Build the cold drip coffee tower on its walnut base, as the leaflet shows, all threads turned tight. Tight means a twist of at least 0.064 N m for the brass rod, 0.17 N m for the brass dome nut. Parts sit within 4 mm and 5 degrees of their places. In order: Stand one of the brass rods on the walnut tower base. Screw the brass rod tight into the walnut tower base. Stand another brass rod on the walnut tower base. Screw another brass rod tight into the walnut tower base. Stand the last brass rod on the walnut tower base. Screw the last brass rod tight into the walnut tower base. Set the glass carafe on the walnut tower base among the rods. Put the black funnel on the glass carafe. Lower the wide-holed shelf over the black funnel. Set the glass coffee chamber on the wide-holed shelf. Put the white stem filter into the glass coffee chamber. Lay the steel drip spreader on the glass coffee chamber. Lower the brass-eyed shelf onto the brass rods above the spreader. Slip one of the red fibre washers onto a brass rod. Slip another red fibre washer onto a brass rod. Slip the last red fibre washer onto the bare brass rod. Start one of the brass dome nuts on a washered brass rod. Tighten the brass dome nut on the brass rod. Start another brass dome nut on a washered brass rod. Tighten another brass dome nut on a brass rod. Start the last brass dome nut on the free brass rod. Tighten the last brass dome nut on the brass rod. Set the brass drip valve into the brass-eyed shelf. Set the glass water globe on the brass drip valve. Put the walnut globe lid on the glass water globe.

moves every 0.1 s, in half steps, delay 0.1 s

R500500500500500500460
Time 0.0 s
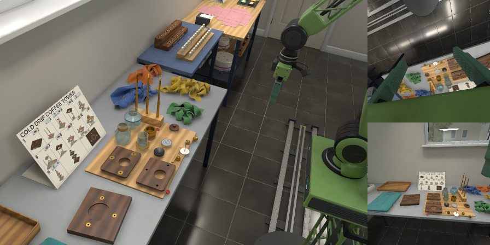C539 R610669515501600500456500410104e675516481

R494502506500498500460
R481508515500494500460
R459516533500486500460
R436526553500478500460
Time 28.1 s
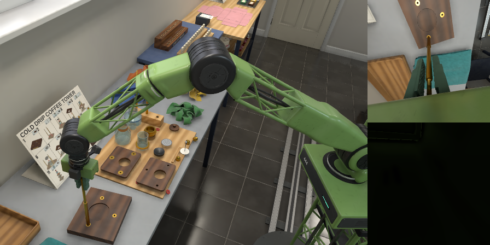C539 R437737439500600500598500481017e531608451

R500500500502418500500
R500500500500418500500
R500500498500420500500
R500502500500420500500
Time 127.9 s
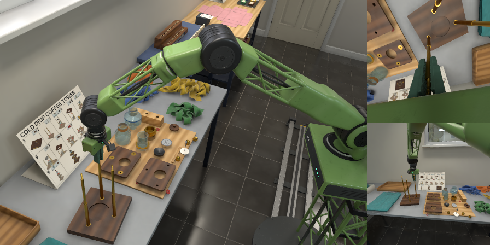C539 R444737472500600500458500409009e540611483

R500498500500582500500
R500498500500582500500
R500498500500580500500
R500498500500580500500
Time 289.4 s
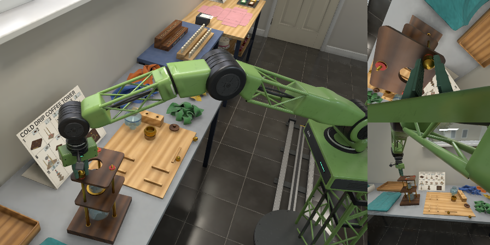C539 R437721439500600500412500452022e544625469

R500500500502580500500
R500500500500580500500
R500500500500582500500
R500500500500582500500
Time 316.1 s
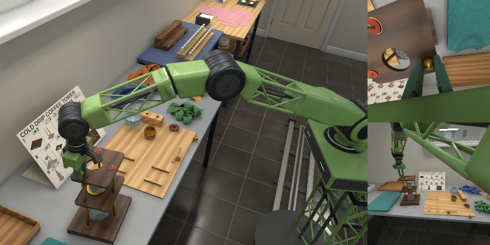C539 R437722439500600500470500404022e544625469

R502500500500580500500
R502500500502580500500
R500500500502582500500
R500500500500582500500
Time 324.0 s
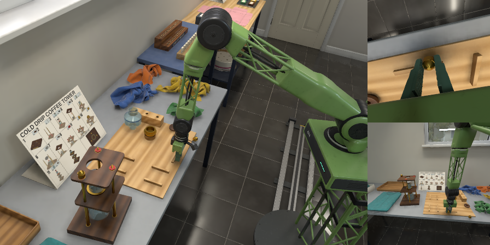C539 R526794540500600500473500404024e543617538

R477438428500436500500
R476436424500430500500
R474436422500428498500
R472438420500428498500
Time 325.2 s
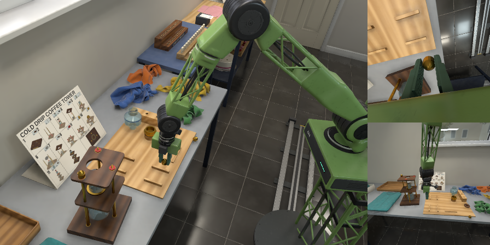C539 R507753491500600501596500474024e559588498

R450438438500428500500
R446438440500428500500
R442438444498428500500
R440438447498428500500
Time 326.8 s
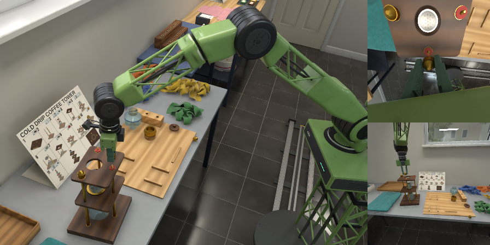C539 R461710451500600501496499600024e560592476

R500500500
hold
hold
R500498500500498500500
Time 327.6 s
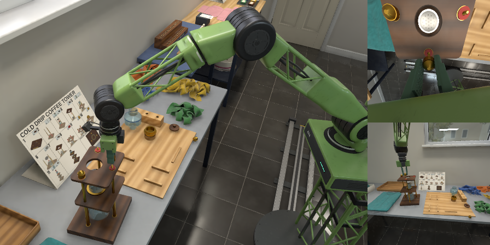C539 R461713451500600500495500600024e559593476

R500536500
R500528500
R500518500
R500510500
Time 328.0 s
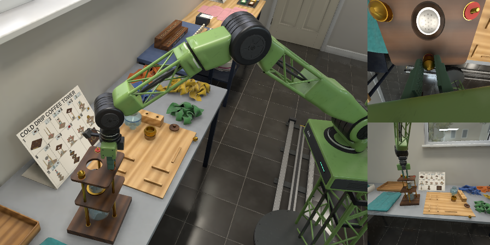C539 R460720451500600500496500600024e557596475

R500506500
hold
hold
R500502500498534500500
R500502500500568500500
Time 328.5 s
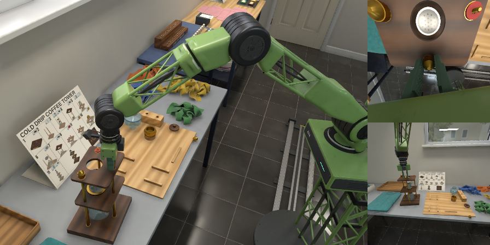C539 R460720451500600500496500600023e556597475

R500502500500580500500
R500502498500582500500
R500502498500582500500
R500502498500582500500
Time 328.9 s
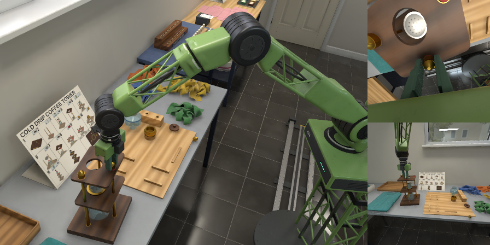C539 R460721451500600500549500587023e556597475

R500502498500582500500
R500502498500582500500
R498502498500582500500
R498502498500582500500
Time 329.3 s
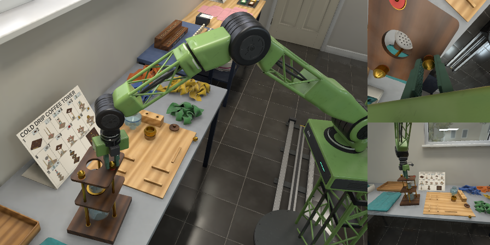C539 R461721451500600500591500542023e556597476

R498502498500582500500
R498502496500582500500
R498502496500582500500
R496502496500580502500
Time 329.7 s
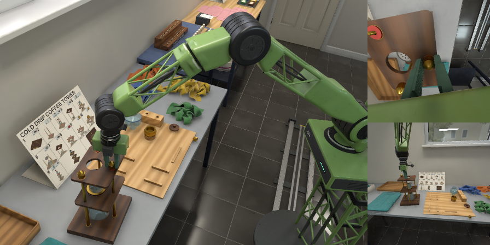C539 R461721451500600501598500482023e556597475

R496502498500580502500
R498502500498582500500
R498502500500582500500
R498502500500582500500
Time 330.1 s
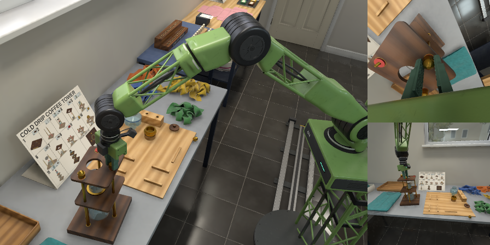C539 R461721451500600500570500429022e556597475

R498502498500582502500
R498502500500582502500
R498502500500582500500
R498502500500582500500
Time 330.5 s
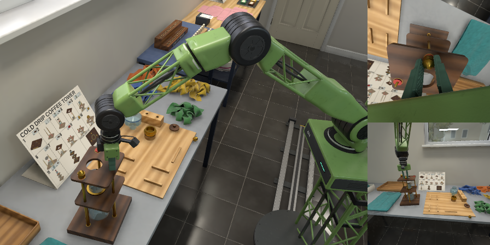C539 R461721451500600500516500401022e556597475

R498502500500582500500
R498502500500582500500
R498502500500580500500
R498502500500580500500
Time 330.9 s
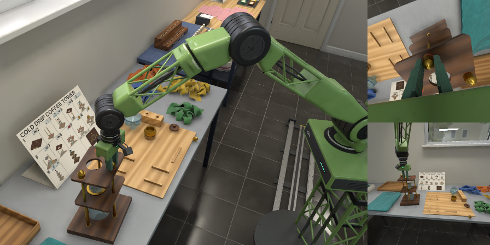C539 R461721451500600500456500410022e556597475

R498502500500582500500
R498502500500582500500
R498502500500582500500
R498502500500582500500
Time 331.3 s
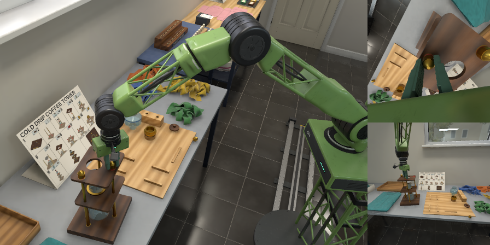C539 R461721451500600500416500445022e556597476

R498502500500582500500
R498502500500580500500
R498502500500580500500
R498502500500582500500
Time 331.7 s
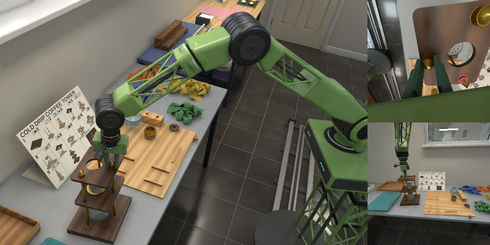C539 R461721451500600500401500511022e556597476

R498502500500582500500
R498502500500582500500
R498502500500582500500
R498502500500576500500
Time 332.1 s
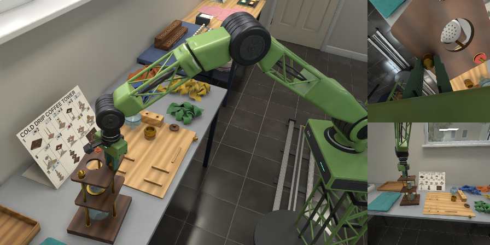C539 R461721451500600500426500567022e556597476

R498502500500546500500
R498502500500516500500
hold
hold
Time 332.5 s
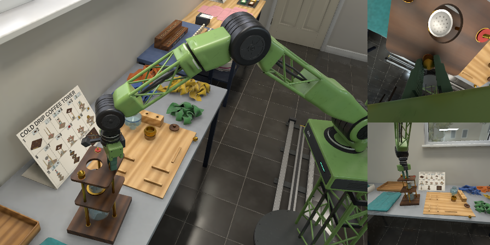C539 R461721451500600500454500589022e556597476

R500500500500500500500
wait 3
R500500500500500500510
hold
hold
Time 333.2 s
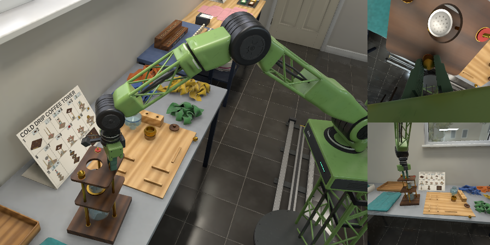C539 R461721451500600500455500589026e557597476

hold
R500500500500496500500
R498500500500472500500
R498502500500444500500
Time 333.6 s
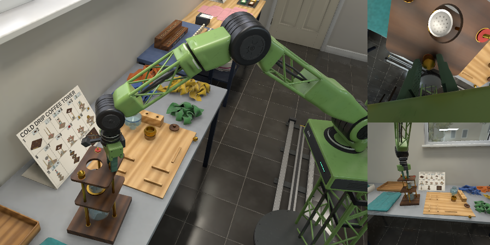C539 R461721451500600500451500587032e557597476

R498502500500426500500
R500500500500420500500
R500500500500420500500
R500500500500420500500
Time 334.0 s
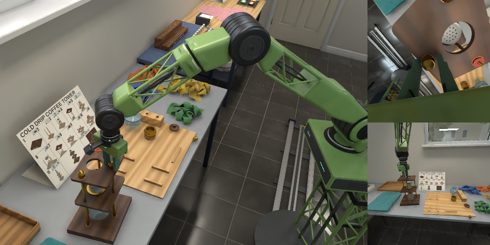C539 R461721451500600500413500549032e556597475

R500500500500420500500
R500500500500418500500
R500500500500418500500
R500500500500420500500
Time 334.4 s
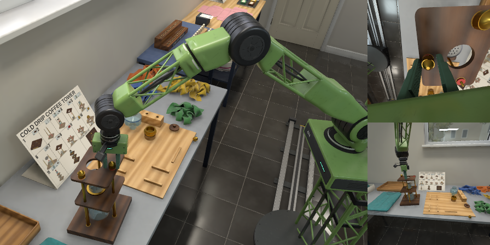C539 R461721451500600500400500497032e556597475

R500500500500420500500
R500500500500420500500
R500500500500420500500
R500500500500420500500
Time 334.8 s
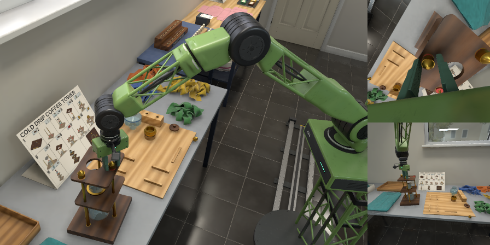C539 R460721451500600500424500435032e556597475

R500500500500418500500
R500500500500418500500
R500500500500420500500
R500500500500420500500
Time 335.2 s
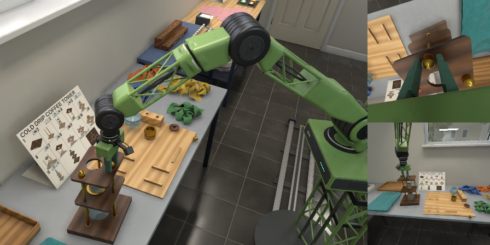C539 R461721451500600500476500403032e556597475

R500500500500420500500
R500500500500420500500
R500500500500420500500
R500500500500418500500
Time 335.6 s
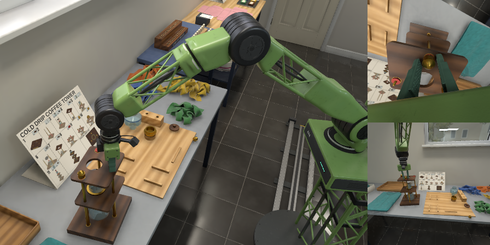C539 R461721451500600500528500404032e556597475

R500500500500418500500
R500500500500420500500
R500500500500420500500
R500500500500420500500
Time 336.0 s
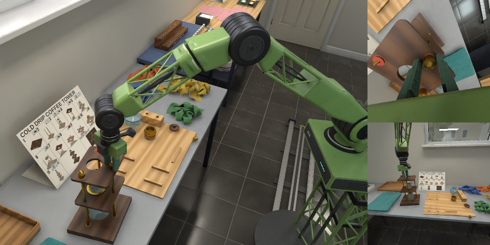C539 R460721451500600500583500444032e556597476

R500500500500420500500
R500500500500420500500
R500502500500418500500
R500500500500418500500
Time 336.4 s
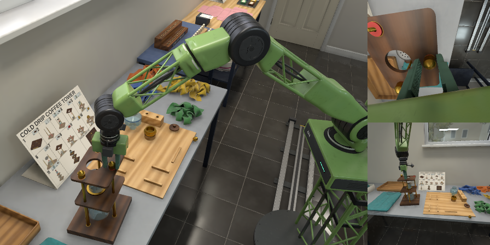C539 R460721451500600500600500493032e556597475

R500500500500420500500
R500500500500420500500
R500500500500420500500
R500500500500420500500
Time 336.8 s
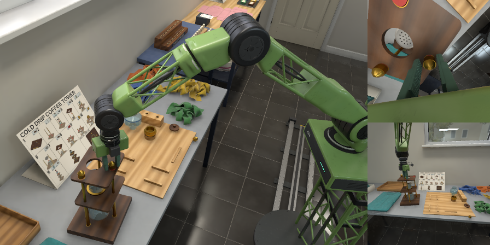C539 R460721451500600500585500552032e556597475

R500500500500420500500
R500500500500420500500
R500500500500442500500
hold
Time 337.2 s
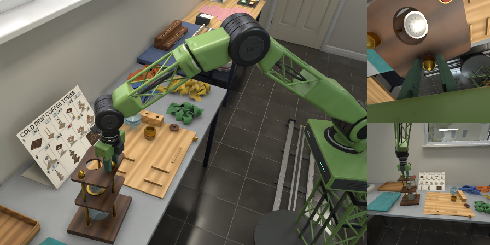C539 R460721451500600500535500594032e556597475

hold
R500500500500500500468
hold
hold
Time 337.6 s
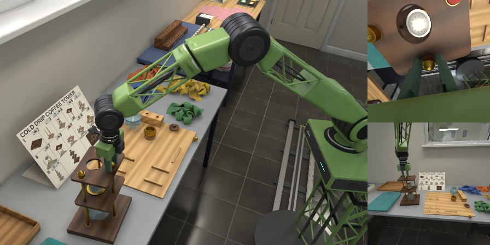C539 R460721451500600500530500595028e556597475

hold
hold
R500500500500524500500
R500500498500558500500
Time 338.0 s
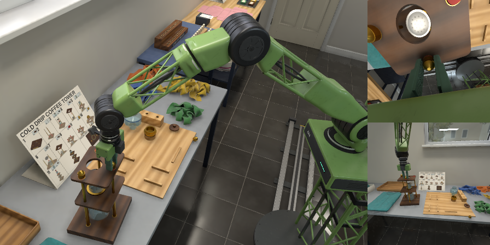C539 R460721451500600500531500595022e556597475

R500500498500576500500
R500500498500580500500
R500500498500582500500
R500500498500582500500
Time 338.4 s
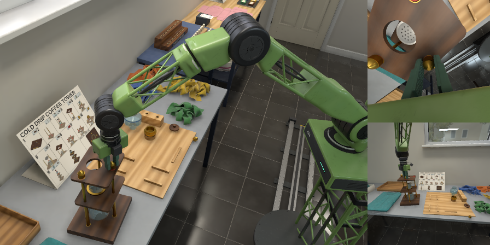C539 R461721451500600500578500563022e556597476

R498500498500582500500
R498500498500582500500
R498500498500580500500
R498500498500580500500
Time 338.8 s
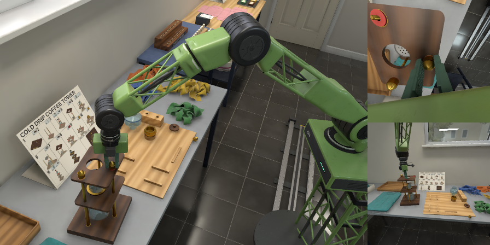C539 R461721451500600500600500507022e556597476

R498500498500582500500
R496500496500582500500
R496500496500582500500
R496500498500582500500
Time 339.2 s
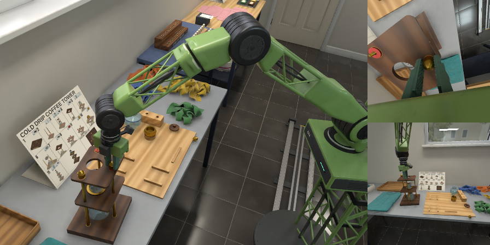C539 R461721451500600500586500448022e556597476

R496500498500580500500
R496500498500580500500
R494500498500582500500
R494500498500582500500
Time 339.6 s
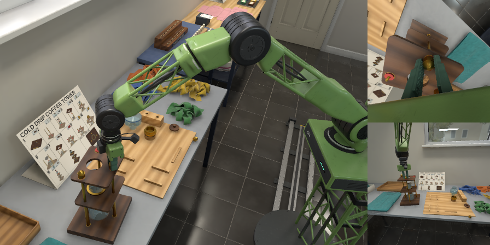C539 R461721451500600500548500412022e556597476

R494500498500582500500
R494500500500582502500
R494500500500582502500
R494500500500580500500
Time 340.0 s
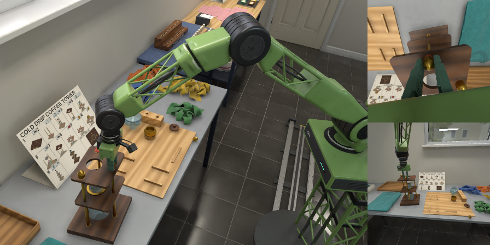C539 R461721451501600500481500402022e556597475

R494500500500580502500
R494500502502582502500
R496500502502582500500
R496500502500582500500
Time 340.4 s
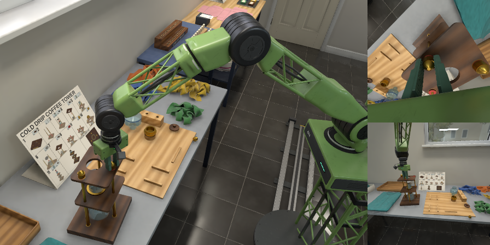C539 R461721450500600500428500431022e556597475

R496500502500582500500
R496500502502582500500
R496500502502580500500
R498500502500580500500
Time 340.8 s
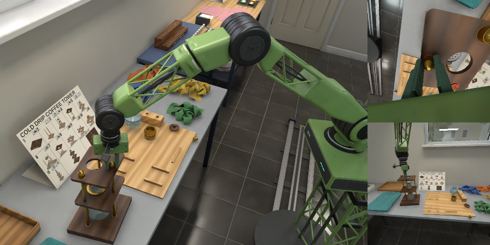C539 R461721450500600500401500485022e556597475

R498500504500582500500
R498500504500582500500
R498500502500582500500
R498500502500582500500
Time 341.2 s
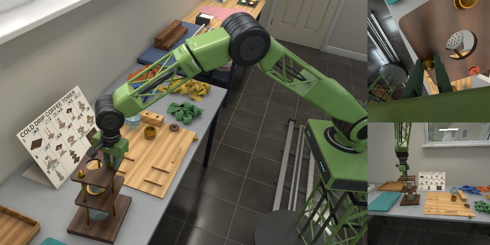C539 R461721450500600500410500544022e556597475

R500500502500582500500
R500500502500580500500
R500500502500556500500
R500500502500524500500
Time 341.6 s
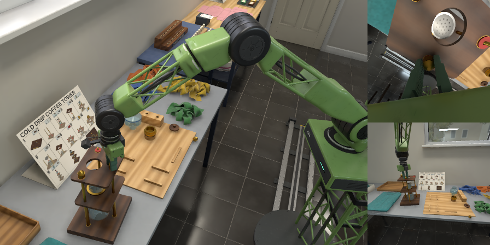C539 R460721451500600500450500586022e556597475

hold
hold
R500500502500500500510
hold
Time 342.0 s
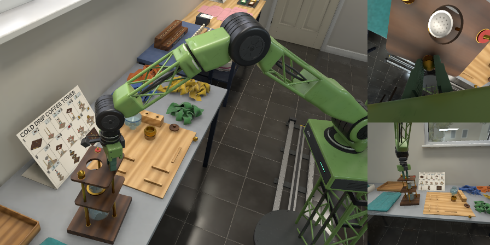C539 R460721451500600500454500589022e556597475

hold
hold
R500500498500490500500
R500500500500460500500
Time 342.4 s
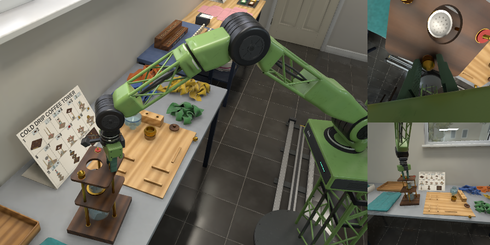C539 R460721451500600500454500589032e556597476

R500500500500432500500
R500500500500420500500
R500500500500418500500
R500500500500420500500
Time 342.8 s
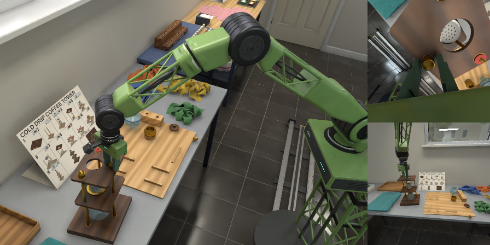C539 R460721451500600500417500555032e556597476

R500500500500420500500
R500500500500418500500
R500500500500418500500
R500500500500420500500
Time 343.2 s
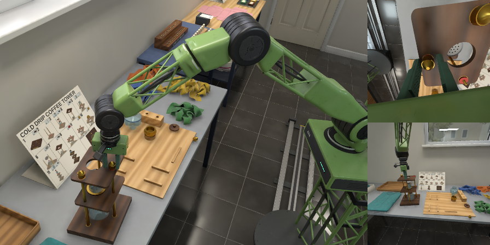C539 R460721451500600500400500497032e556597476

R500500500500420500500
R500500500500420500500
R500500500500420500500
R500500500500420500500
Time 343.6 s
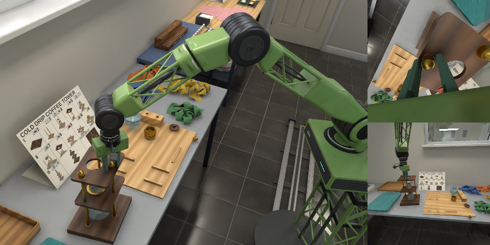C539 R460721451500600500415500447032e556597476

R500500500500420500500
R500500500500418500500
R500500500500418500500
R500500500500420500500
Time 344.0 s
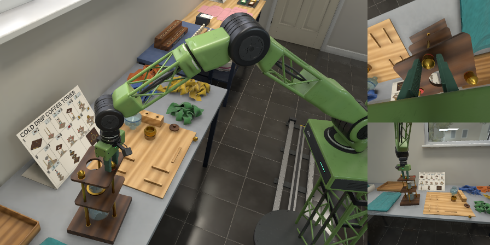C539 R460721451500600500468500405032e556597475

R500500500500420500500
R500500500500420500500
R500500500500420500500
R500500500500420500500
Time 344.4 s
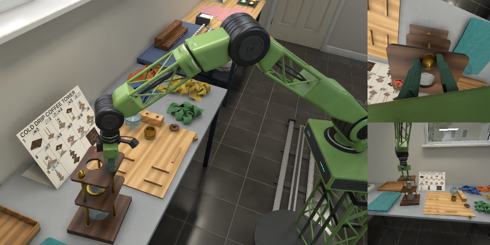C539 R460721451500600500528500404032e556597475

R500500500500418500500
R500500500500418500500
R500500500500420500500
R500500500500420500500
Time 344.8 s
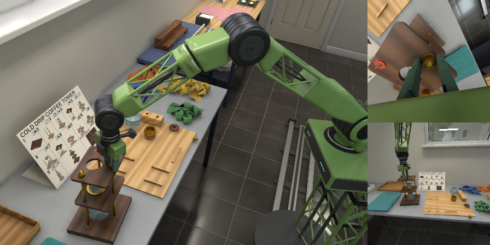C539 R460721451500600500578500438032e556598475

R500500500500420500500
R500500500500420500500
R500500500500420500500
R500500500500418500500
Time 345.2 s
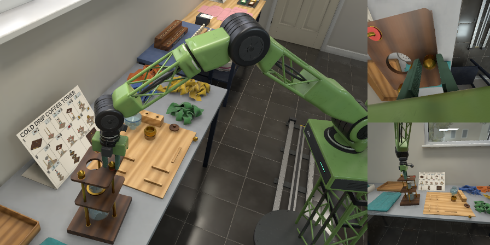C539 R460721451500600500599500486032e556598475

R500500500500418500500
R500500500500420500500
R500500500500420500500
R500500500500420500500
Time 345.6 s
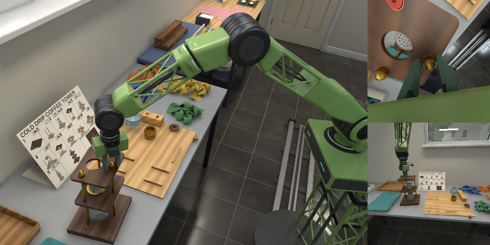C539 R460721451500600500585500552032e556598475

R502500500500420500500
R502500500500418500500
R500500500500428500500
R498500500498460500500
